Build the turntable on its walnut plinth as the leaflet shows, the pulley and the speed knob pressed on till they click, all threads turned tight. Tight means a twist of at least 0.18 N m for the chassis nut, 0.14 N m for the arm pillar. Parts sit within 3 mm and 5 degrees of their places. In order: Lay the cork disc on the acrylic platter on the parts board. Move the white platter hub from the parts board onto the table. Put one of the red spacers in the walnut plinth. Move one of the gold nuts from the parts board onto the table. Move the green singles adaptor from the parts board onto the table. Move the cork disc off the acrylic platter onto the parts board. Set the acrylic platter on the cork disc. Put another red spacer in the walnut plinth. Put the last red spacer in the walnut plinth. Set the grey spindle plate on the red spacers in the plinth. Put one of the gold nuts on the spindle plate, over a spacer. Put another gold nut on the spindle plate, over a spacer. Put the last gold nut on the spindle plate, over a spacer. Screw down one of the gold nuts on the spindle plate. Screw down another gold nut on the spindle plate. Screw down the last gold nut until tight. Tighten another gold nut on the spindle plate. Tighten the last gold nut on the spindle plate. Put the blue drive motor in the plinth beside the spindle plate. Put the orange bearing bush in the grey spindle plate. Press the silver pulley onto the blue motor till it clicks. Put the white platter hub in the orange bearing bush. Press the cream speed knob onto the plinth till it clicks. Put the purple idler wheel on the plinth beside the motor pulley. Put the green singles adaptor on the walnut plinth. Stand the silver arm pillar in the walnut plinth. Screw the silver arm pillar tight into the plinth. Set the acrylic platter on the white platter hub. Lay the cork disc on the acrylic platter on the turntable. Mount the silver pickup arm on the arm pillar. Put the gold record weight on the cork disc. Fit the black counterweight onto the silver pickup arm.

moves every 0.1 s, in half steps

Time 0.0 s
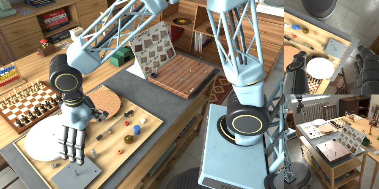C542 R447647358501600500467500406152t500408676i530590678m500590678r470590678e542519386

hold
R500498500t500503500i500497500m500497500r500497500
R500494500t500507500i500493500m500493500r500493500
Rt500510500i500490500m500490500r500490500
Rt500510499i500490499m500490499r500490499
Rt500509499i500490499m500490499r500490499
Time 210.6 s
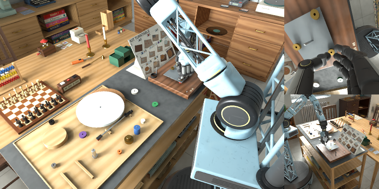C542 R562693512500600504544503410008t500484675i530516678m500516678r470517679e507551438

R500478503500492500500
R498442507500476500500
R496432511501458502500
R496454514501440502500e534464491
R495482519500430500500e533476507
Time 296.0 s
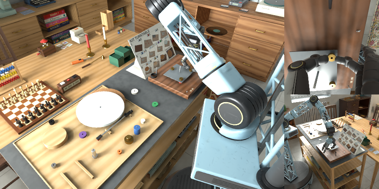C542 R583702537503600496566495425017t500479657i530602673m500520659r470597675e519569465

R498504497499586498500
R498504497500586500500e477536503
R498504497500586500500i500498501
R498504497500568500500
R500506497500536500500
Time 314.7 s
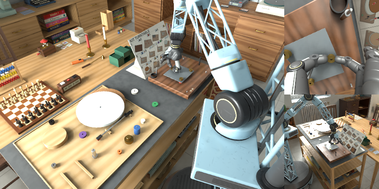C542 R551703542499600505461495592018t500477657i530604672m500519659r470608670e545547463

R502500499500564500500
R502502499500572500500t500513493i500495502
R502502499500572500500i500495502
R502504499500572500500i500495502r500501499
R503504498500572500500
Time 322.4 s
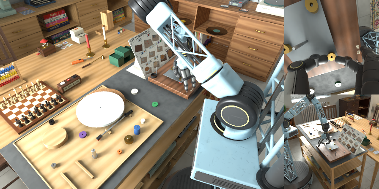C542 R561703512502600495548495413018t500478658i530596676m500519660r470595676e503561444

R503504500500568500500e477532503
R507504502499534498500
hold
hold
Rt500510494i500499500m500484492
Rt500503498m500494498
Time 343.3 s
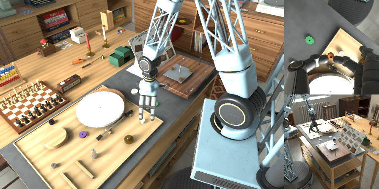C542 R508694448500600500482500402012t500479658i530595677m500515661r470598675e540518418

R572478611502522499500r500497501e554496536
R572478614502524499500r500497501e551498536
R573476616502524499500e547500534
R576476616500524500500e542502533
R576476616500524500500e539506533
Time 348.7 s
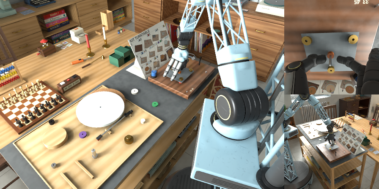C542 R562698532500600500430500429029t500473658i530620661m500525661r470623658e567537461

R461404460i500503497r500501499
R429438429
R408478415i500503497
R403500409i500503497e446476448
R403510406i500503497
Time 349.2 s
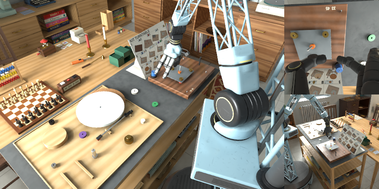C542 R544684515500600501430501429028t500473658i530618662m500525661r470624657e559525444

R403510406i500503497
R406512406i500503497
R406512406
R404512407i500505496
R404512407
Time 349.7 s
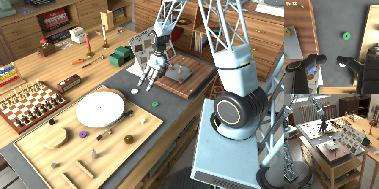C542 R521687493500600501430501429028t500473658i530616665m500525661r470624657e546522432

R404512407
R404512407i500505496e444500455
R405512405i500505496e444504452
R405512405e446506454
R404512407e449508454
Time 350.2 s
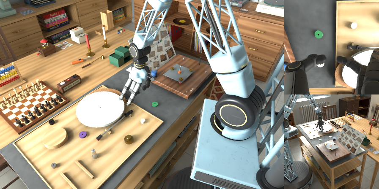C542 R493691465501600501430501429028t500473658i530623658m500525661r470624657e531523419

R404512407e449510454
R404512407i500502498e447512452
R404510407e449514451
R406512406e449516451
R406512406i500503497e449520448
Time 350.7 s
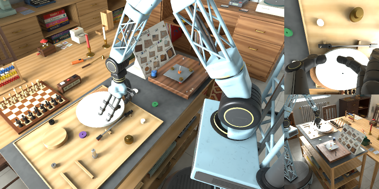C542 R468694441501600501430501429028t500473658i530623659m500525661r470624657e517526406

R406512406e449522448
R404512407e451524447
R404512407e451526447
R406512406e452530446
R406512406e454532445
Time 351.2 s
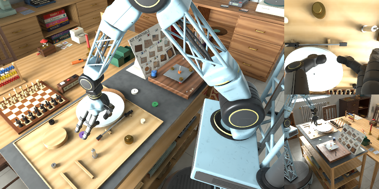C542 R442697416501600501430501429028t500473658i530623659m500525661r470624657e503533391

R404512407e455534446
R405512409e455538446
R407512408e457540445
R406512406
R404512407
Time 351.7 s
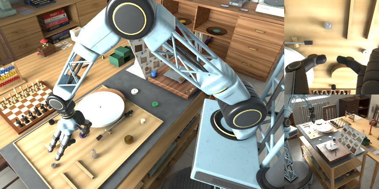C542 R419700394501600501430501429028t500473658i530623659m500525661r470624657e491544376

R405514409
R412514414
R434518435
R457524458
R469526471
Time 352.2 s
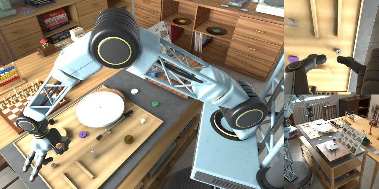C542 R398705373501600501430502429028t500473658i530623659m500525661r470624657e481558365

R473524475
R482514484
hold
R500498500
hold
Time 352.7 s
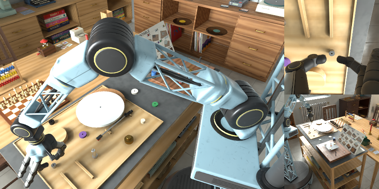C542 R393708368501600501430501429028t500473658i530623659m500525661r470624657e478562364

R500502500
R498514501
R498528501
R498536501e488522494
R498532501e489520493
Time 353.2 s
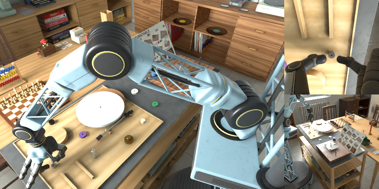C542 R393714368501600501430501429028t500473658i530623659m500525661r470624657e476565363

R501520502
hold
hold
hold
Rt500502500i500502498m500498500
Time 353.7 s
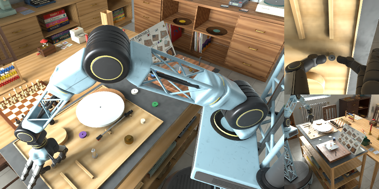C542 R393716368500600501430501429028t500473658i530623659m500525661r470624657e476567363

Rt500505500m500494500
hold
Rt500504500m500494500
Rt500503500m500494500
Rt500503500m500494500
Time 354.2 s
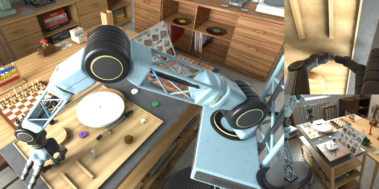C542 R393716368500600501430501429015t500478658i530622660m500517661r470624657e476567363

Rt500504499m500494499
R500500500t500500499m500497498
Rt500502497i500500499m500495496r500496504
Rt500502498i500498501r500494505
Rt500504498i500498502m500495498r500493506
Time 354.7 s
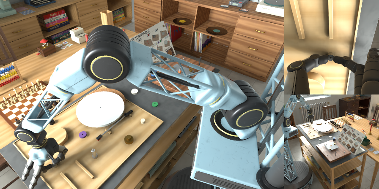C542 R393716368500600501430501429013t500478658i530617664m500515659r470620661e476567363

Ri500499500r500495504
Ri500500499m500494498r500494505
Rt500505498i500499501m500493497r500494504
Ri500499500m500492497r500495504
R500500500
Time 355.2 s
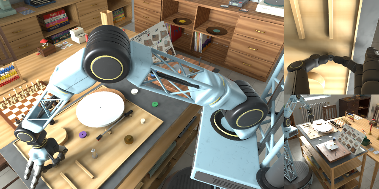C542 R393716368500600501430501429013t500479658i530611668m500515660r470613667e476567363

R500498500t500506497i500499501m500490496r500495503
R500496500t500507497i500501500m500490495r500497502
R500492500i500501499r500497502
R505488503500502500500r500495503
R533472525500504500500i500497502r500496502
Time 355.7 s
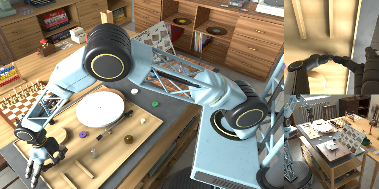C542 R393715369501600501430501429013t500479658i530608670m500515660r470608670e476565363

R562458550500508500500i500495503r500497502
R587460572500510500500r500497502
R600474582500512500500
R605482585500514500500i500498501r500499500
R608482586499514498500
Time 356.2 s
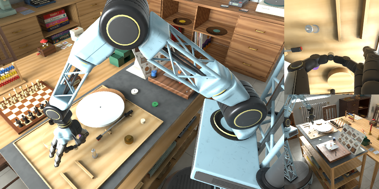C542 R418706389499600501422500437012t500479658i530603673m500515660r470602673e488548373

R608482586500512497500i500497501r500499500e546450543
R605484585500512497500r500496502e544454539
R604484586500514497500i500497501r500495502e545458544
R603484589499514498500i500496502r500496502e545460551
R601486593500512500500i500495502r500496501e546464553
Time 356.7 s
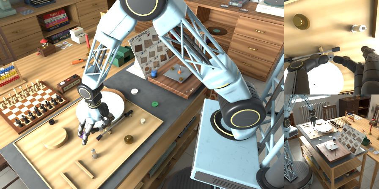C542 R443702409500600500416500446012t500479658i530599675m500515660r470598675e500535386

R598484596502512499500r500496501e546468555
R593484599500514497500e545474557
R589484603500514497500
R586484606500514497500
R585484608502514499500
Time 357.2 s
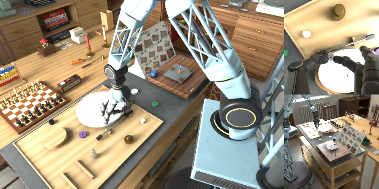C542 R470698439500600500409500458012t500479658i530595676m500515660r470594676e513528402

R582484611500514500500
R576482613500512500500
R571484617500512497500
R567484618500514497500e528502549
R564484620502514499500e527506550
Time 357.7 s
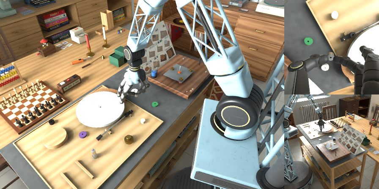C542 R490693469500600500405500469012t500479658i530595676m500515660r470594676e524526418

R561484623502514499500e526508553
R559484624500514500500e523512555
R556486624500514500500e523516555
R555484625502512499500e523520555
R555484625502512499500e520522555
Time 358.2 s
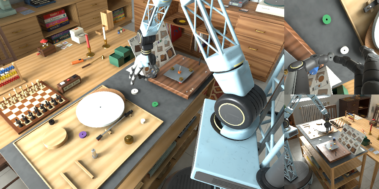C542 R505689502500600500402500481012t500479658i530595676m500515660r470594676e531530433

R554486623500512500500e519526556
R551490617501512502500
R541502587503510500500
R526514556502508499500
R515522539
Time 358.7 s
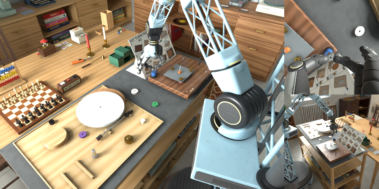C542 R516689526501600499401501490012t500479658i530595676m500515660r470594676e535537447

R514522534503504500500
R512514521
R505504506
hold
hold
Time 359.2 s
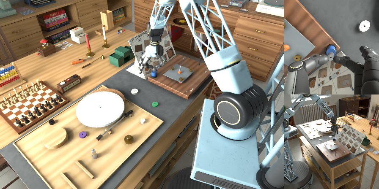C542 R517692530500600500400500491012t500479658i530595676m500515660r470594676e535540451

R497504500
R497508500
R497512500
R500512500
R500508500
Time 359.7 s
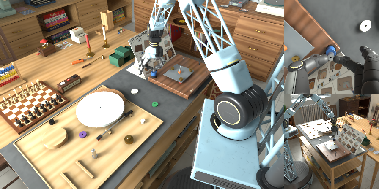C542 R517694530500600501400500491012t500479658i530595676m500515660r470594676e535541452

hold
hold
hold
R500510500
R500518500
R500524500
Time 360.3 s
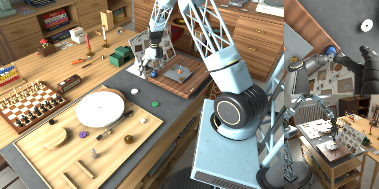C542 R517696530500600501400500491013t500479658i530595676m500515660r470594676e535542453

R499526498
R499526498
hold
hold
R499510498
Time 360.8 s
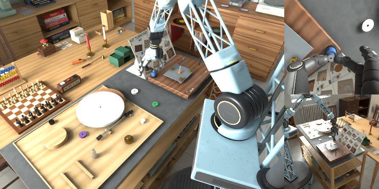C542 R517697530500600501400500491013t500479656i530595676m500516658r470594676e534543453

R499500498
R499490498
R499484498
R500486500
R500492500
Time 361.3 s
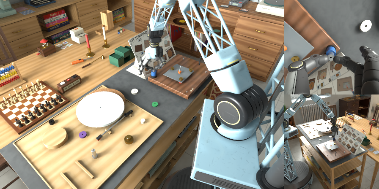C542 R517694530500600501400500491012t500479658i530595676m500515660r470594676e535541452

hold
hold
R500506500
R500512500
R500510500
hold
